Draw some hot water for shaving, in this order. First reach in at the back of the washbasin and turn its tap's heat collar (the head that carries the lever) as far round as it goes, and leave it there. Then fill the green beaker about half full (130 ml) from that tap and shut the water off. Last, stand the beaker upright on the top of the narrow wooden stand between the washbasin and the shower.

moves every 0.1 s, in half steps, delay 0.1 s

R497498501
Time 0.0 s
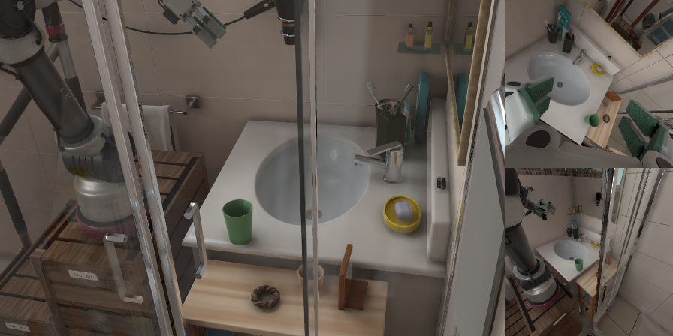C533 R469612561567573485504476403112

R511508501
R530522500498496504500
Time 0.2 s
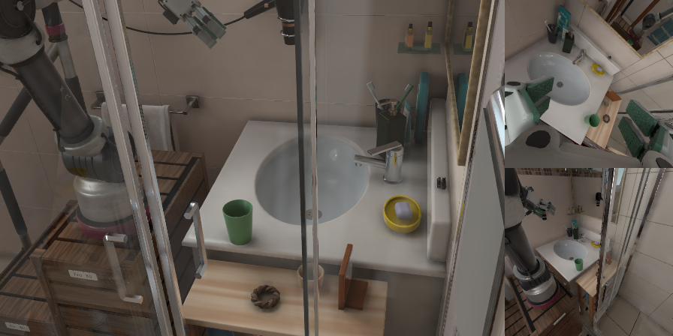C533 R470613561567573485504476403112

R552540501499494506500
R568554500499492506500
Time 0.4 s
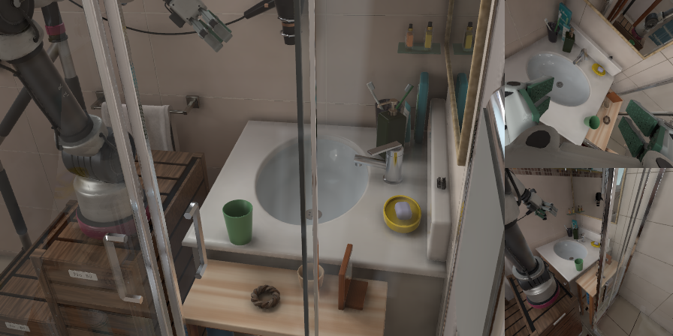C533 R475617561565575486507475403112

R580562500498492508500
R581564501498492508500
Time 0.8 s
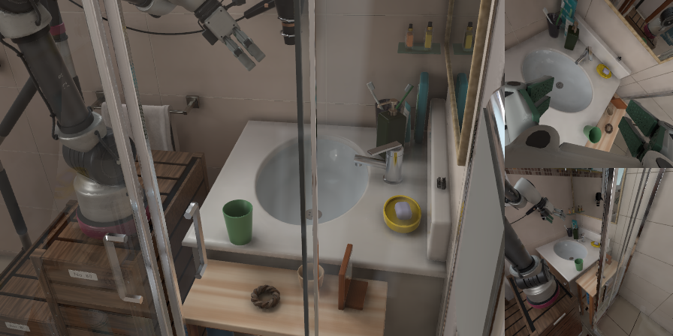C533 R493631561560579488514474404112

R582564499499490506460
R582564499499492506460
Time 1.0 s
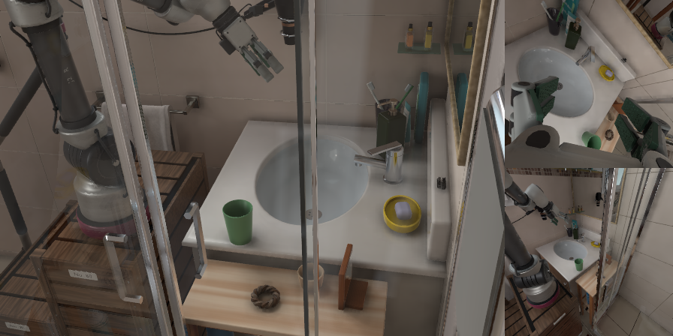C533 R502639561558581490518475405078

R582562499498492508477
R582562499498490508500
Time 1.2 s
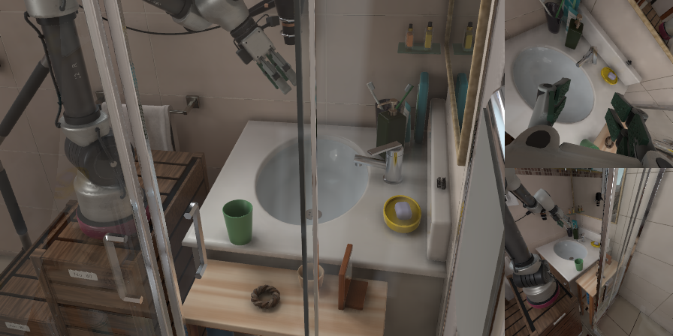C533 R511646561555583491522475406072

R582564499499490506500
R583564497499492506500
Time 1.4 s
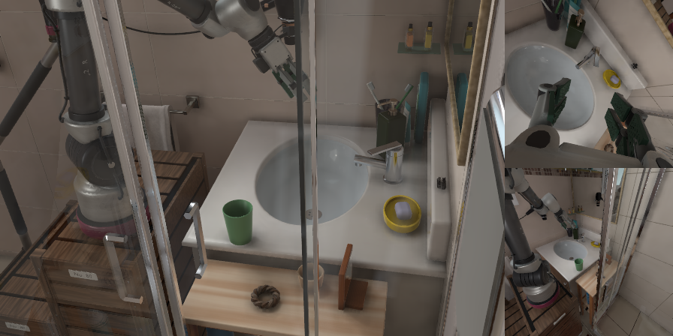C533 R520653561553584492526475407056

R583562497499492506500
R584562500498490508500
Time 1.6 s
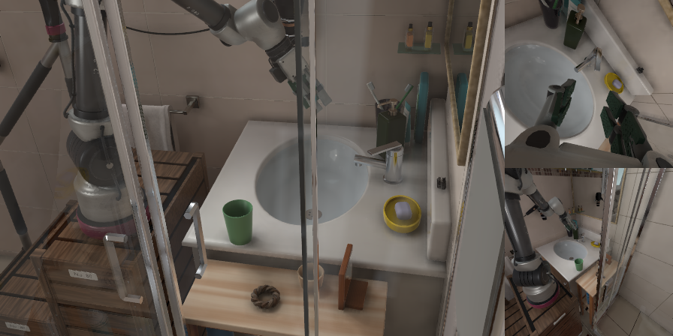C533 R529660561550586493529475408056

R584562500498490508500
R585564498498492508500
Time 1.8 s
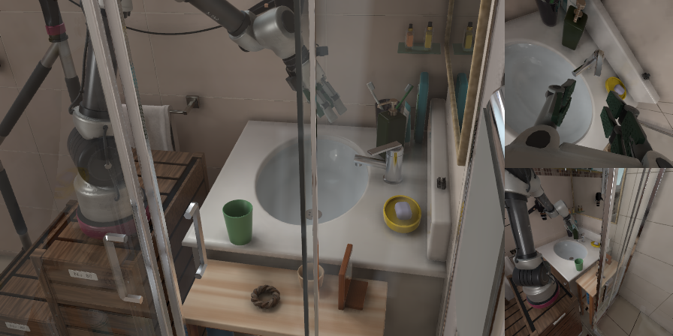C533 R538667561547588494534476409056

R582562496499492506500
R578560499499492506500
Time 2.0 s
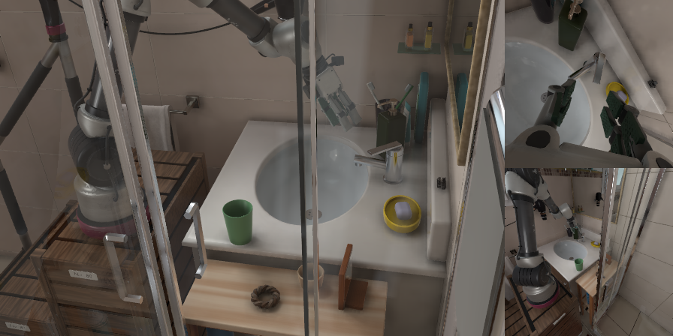C533 R546674560545589495537477410056

R564546500500494504500
R544530499498496504500
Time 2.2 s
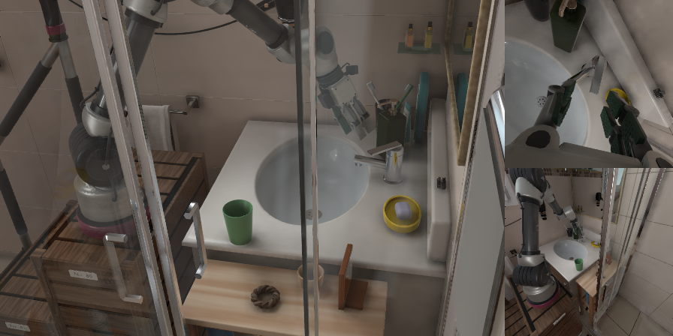C533 R554680560543590496539477411056

R522512498
R507504499500498500500
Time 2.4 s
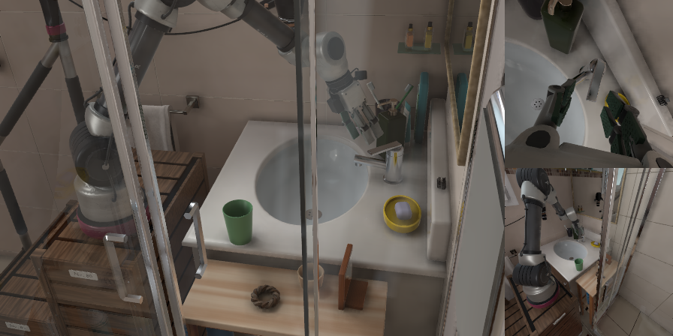C533 R557682560542591496540477411056

hold
R497496501
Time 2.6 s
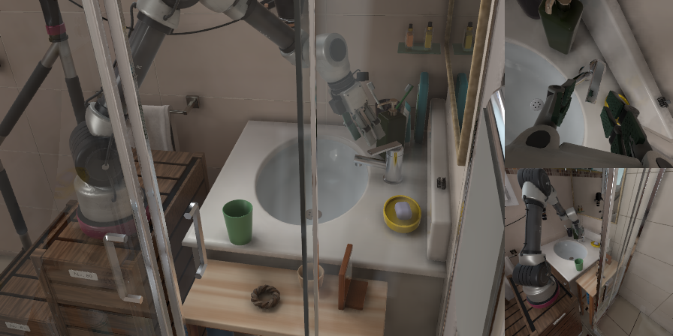C533 R557682560542591496541477412056

hold
hold
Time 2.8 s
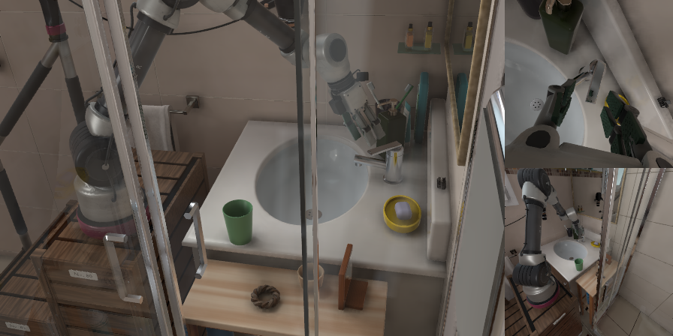C533 R557682560542591496541477412056

R498496499
R496494498
R496492500
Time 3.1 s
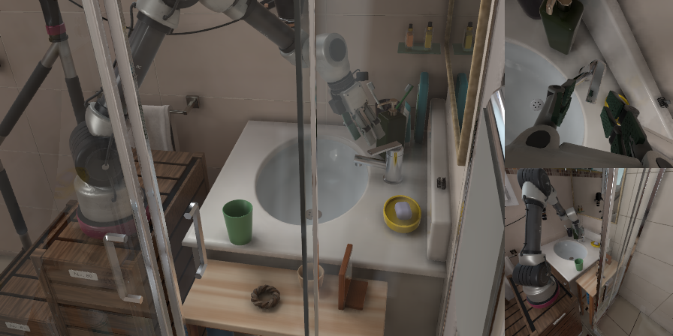C533 R557682560542591496541477412056

hold
hold
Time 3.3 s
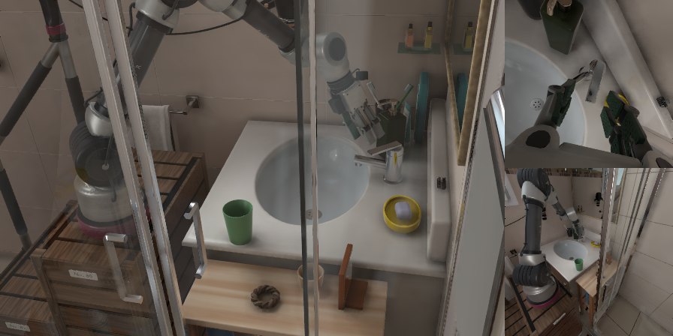C533 R556681560542591496541477412056

R498498499
R501500498500500500487
R505512496
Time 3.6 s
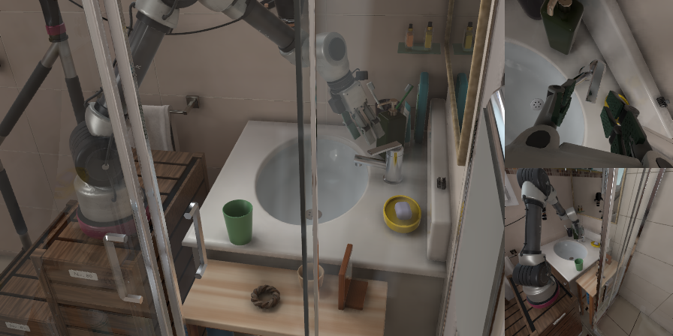C533 R557682560542591496541477412056

R513528493
R519542490
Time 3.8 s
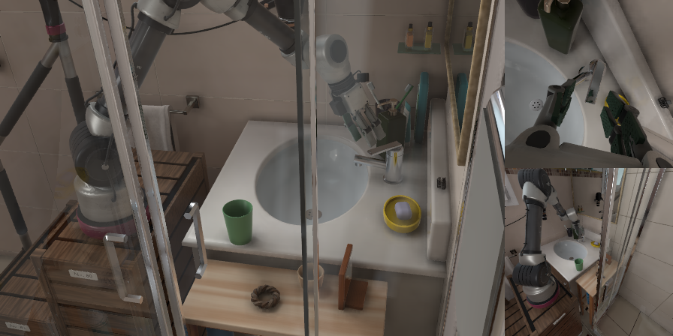C533 R558685560542591496541477412054

R523546487
R520542488
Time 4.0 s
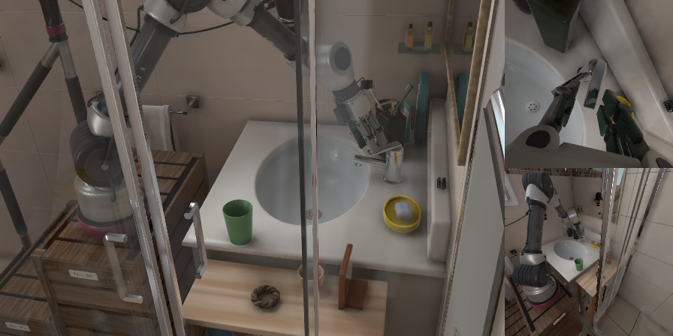C533 R561690558542591496541477412043

R514532492501502498476
R505516498504508497500
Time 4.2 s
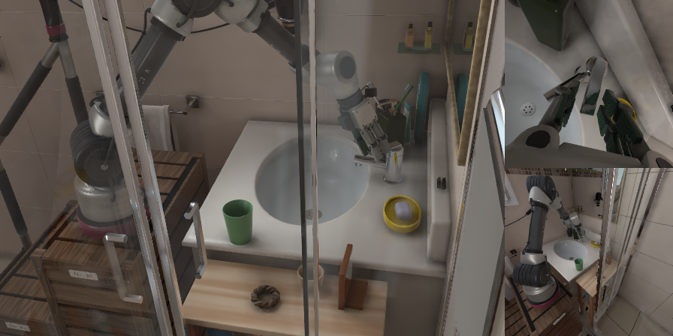C533 R563694557542591496540477411031

R497504505507514499500
R493500512512522499500
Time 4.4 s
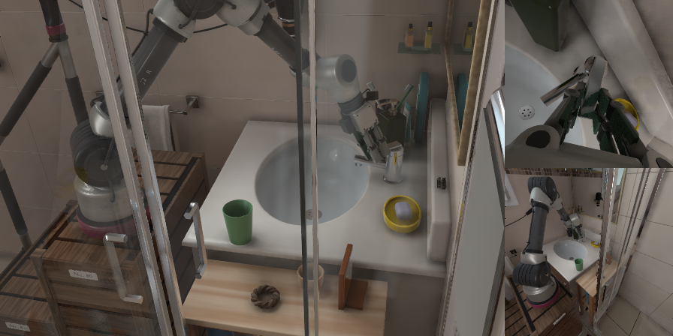C533 R563695558542591496536479409024

R493500517514530499500
R494500519517534498494
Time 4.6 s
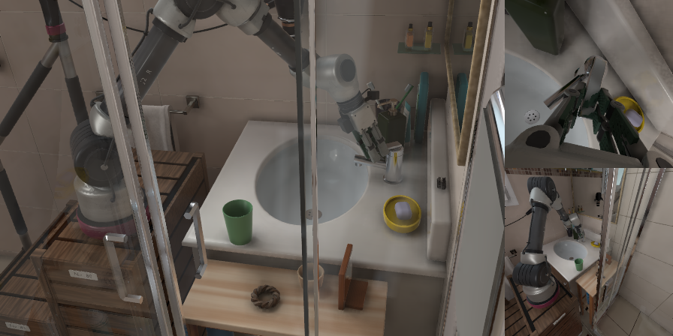C533 R562695559542591496526483405024

R493500521517536498500
R496500520519536499500
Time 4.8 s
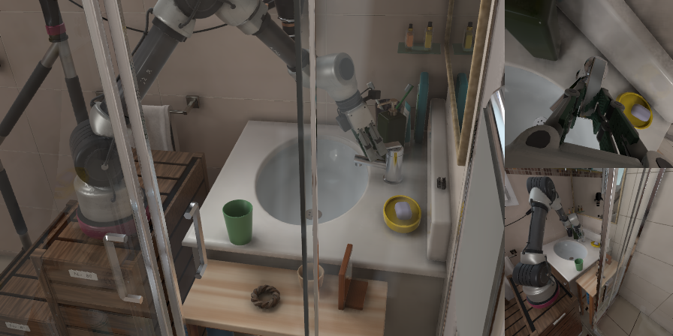C533 R562695561543590495513489401024

R496498520519534499500
R497498521519534499500
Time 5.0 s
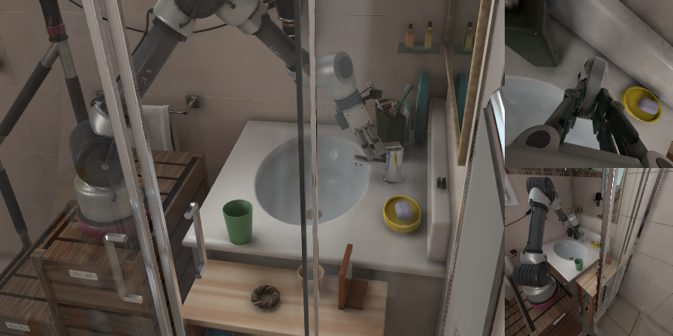C533 R562695563542591496500495400023

R499498522517536498500
R500498521517534498500
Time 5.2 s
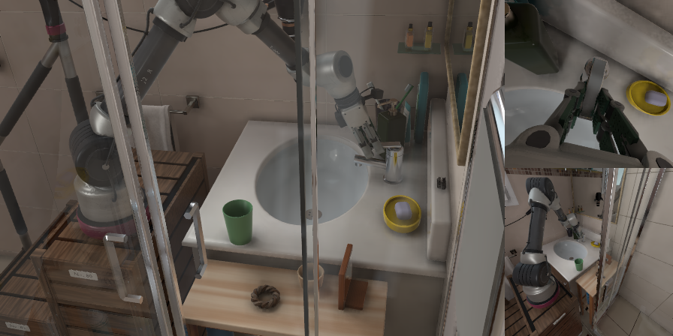C533 R562695565542590495486501401023

R502498522519534499500
R503498520519534499500
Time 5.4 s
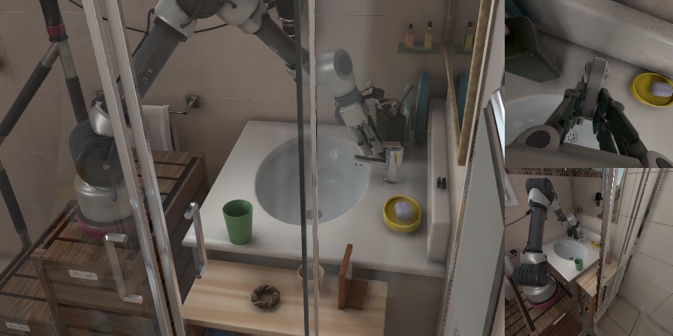C533 R562695567542591494473506404023

R505498521520534497500
R506498519520532497500
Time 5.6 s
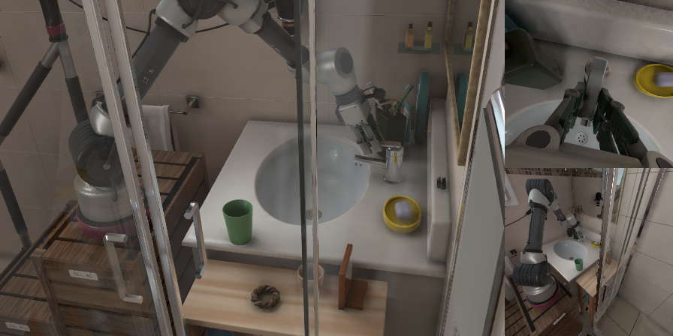C533 R563695569542591494461512409024

R507498520520532497500
R508498518520532497500
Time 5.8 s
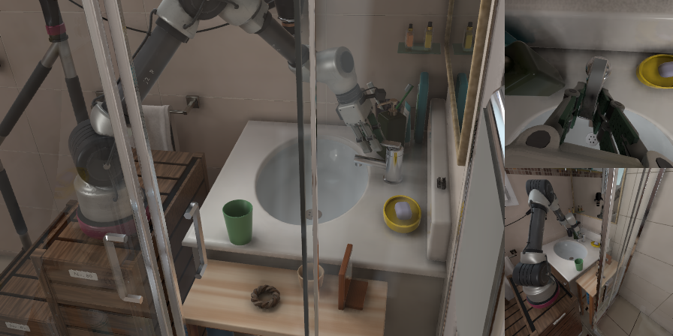C533 R564695571542591495450518415024

R510498519519532499500
R511498517517532498500
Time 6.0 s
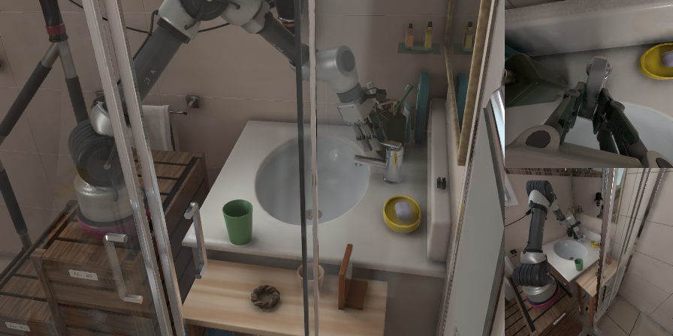C533 R565695573542591495440523424024

R511498517517532498500
R512498516518530496500
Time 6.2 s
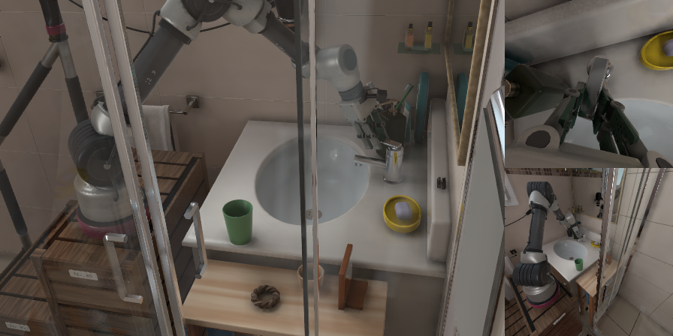C533 R566695574542591494431528433024

R513498514517528498500
R511498513514524499500
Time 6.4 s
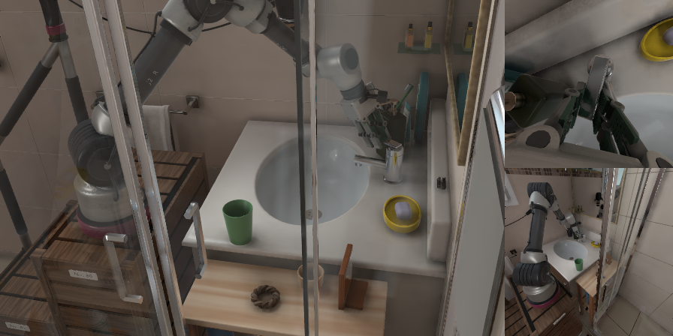C533 R567695575542591495424532443024

R509500509510516499500
R505500507507508499500
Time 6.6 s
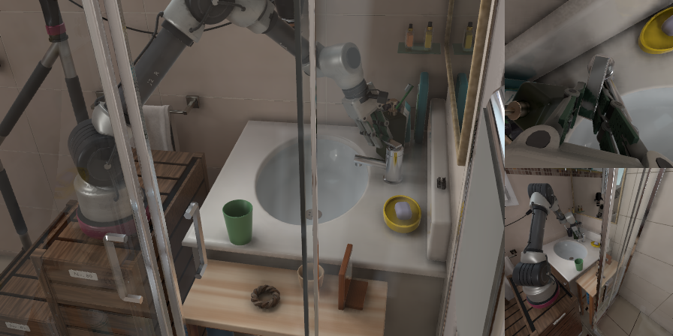C533 R568695576542591495422534448024

hold
R505500507503506499500
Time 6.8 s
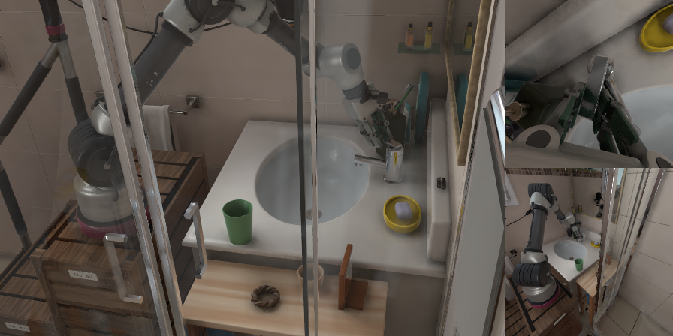C533 R568695576542591496421534449024

hold
hold
R504494505507502504500
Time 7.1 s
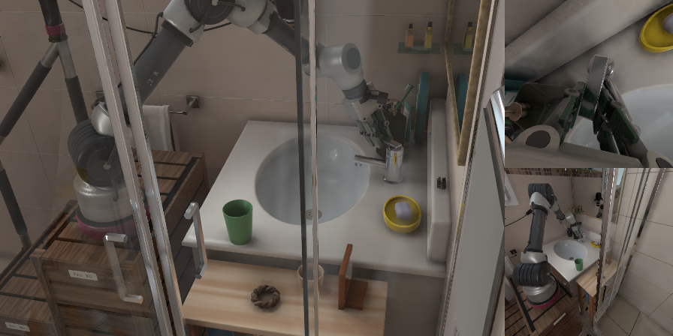C533 R568695576542591496421534449024

R503488504512500507500
R503484504517500511500
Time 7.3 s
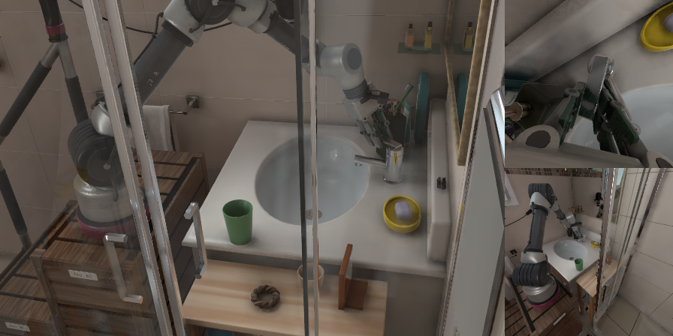C533 R568694576539592500421534449024

R503482504518502512500
R504482502518504510500
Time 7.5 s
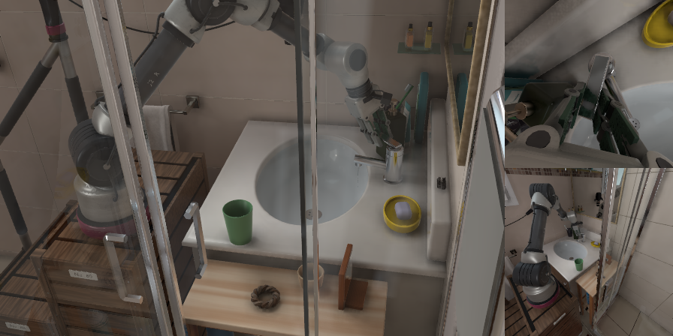C533 R568693576534594506419533451024

R505484503514504508511
hold
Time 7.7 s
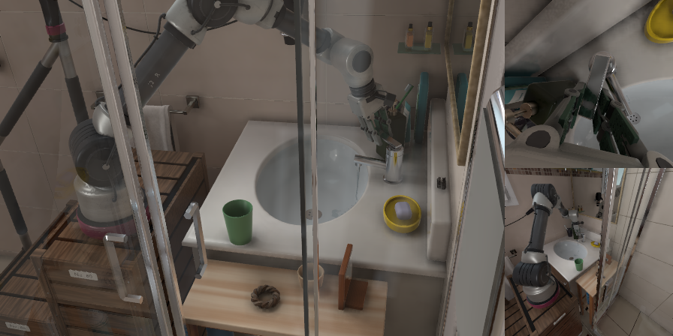C533 R568692576531594511418533452024

R504492505
R504494505501504498500
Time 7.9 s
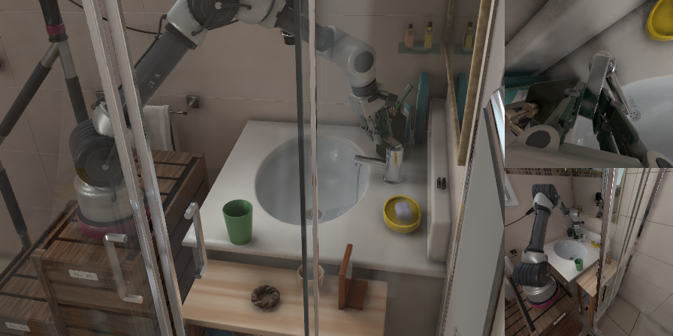C533 R568692576530594512418532453025

R503494504
hold
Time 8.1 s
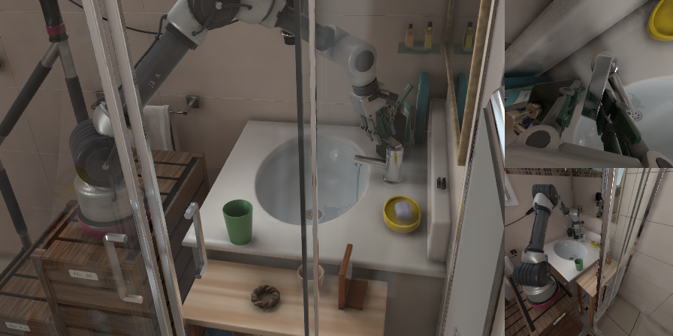C533 R569691577531594512418533454035

hold
hold
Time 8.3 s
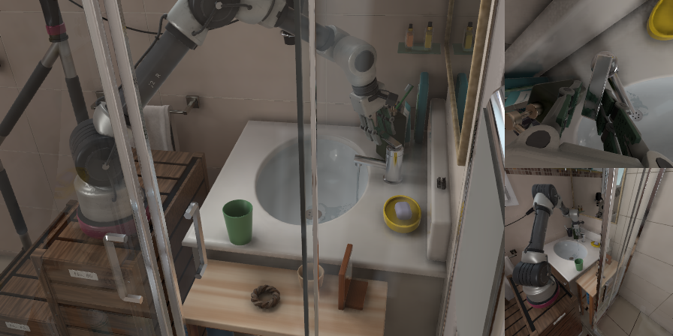C533 R569691576531594512418533454035

hold
R490474497
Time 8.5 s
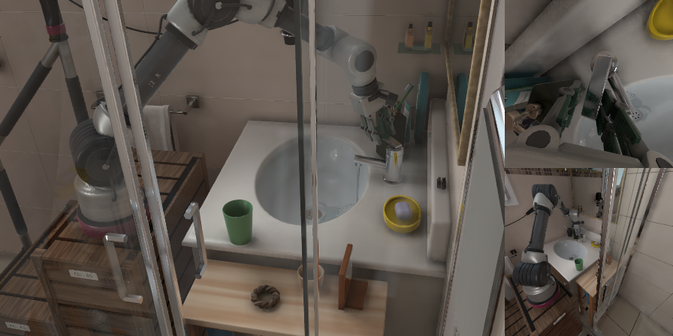C533 R569691576531594512418533454035

R480454491500502500500
R453450477496510503500
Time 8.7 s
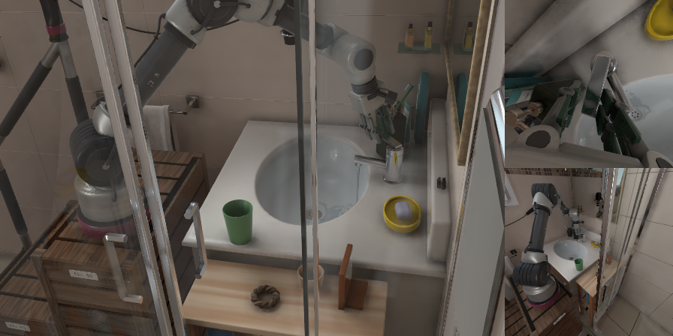C533 R567687576531594512417533455035

R431466460490518506540
R415482452486524508540
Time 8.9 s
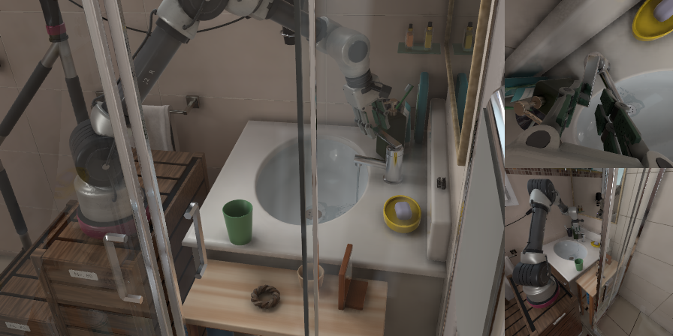C533 R560683572530595507414530459035

R409498446483528511540
R406506442483532511540
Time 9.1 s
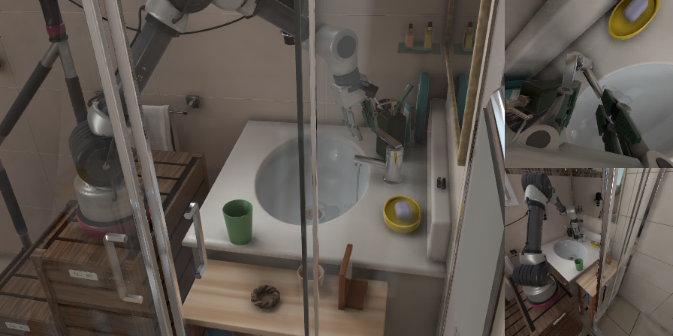C533 R551683566527596499409525466059

R404506441483532511540
R403506443483532511534
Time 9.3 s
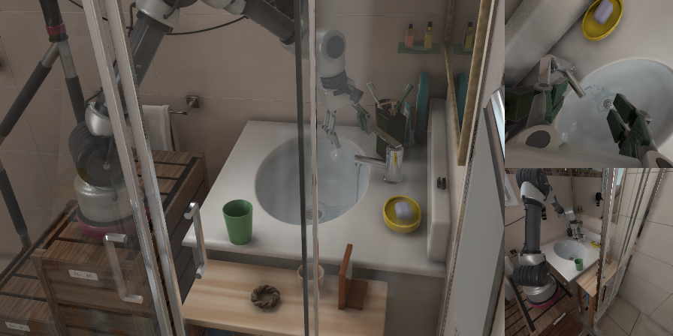C533 R541684560523597490405520476091

R405506444482532513500
R405506444482530513500
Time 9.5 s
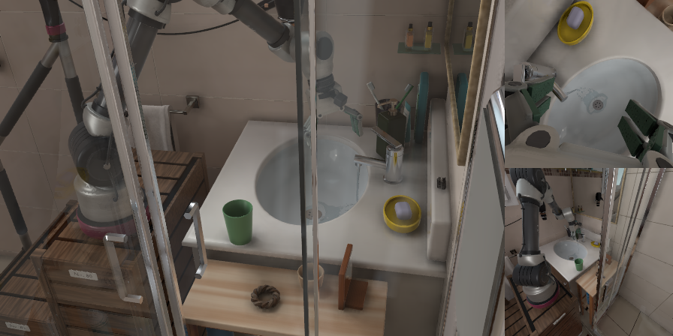C533 R532685554518597482402515486112

R405506444482530513500
R403506443481532510500
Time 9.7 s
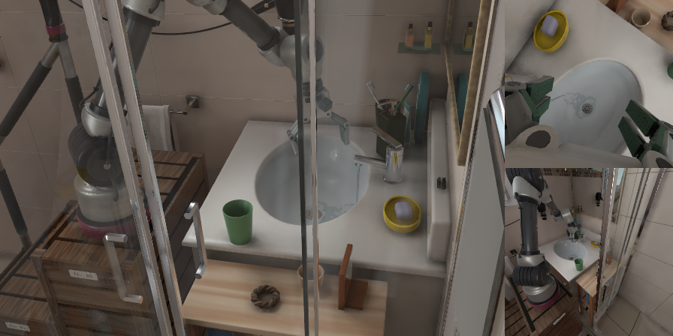C533 R522686549512596475401511495112

R403508443481532510500
R405506444483530511500
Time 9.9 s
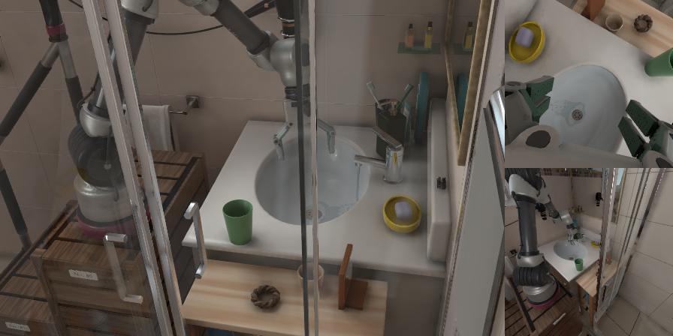C533 R512687543506594468401508506112

R405506444482532513500
R403506443482532513500
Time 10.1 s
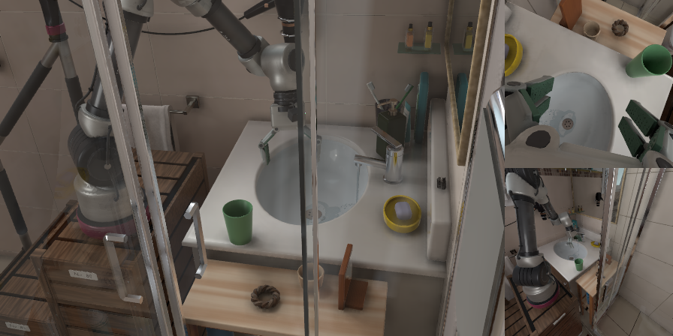C533 R502688537498592462402505517112

R404506446482532513500
R408504448484530512500
